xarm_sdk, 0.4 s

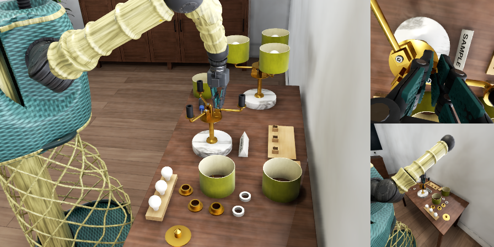R 665 -271 222, 0 0 -100, 68 -73 0, 10. Base. Camera 0 -1370 937, 35 77 -53, 89 -46 -7
arm.set_servo_cartesian([664.6, -271.3, 221.9, -179.8, 0.2, 43.0])
arm.set_gripper_position(72)
base.move(0.0, 0.0, 0.0)

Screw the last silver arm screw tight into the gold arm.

arm.set_servo_cartesian([669.7, -285.9, 220.5, -180.0, 0.1, -5.4])
arm.set_gripper_position(3)
base.move(0.1, 0.0, 0.0)
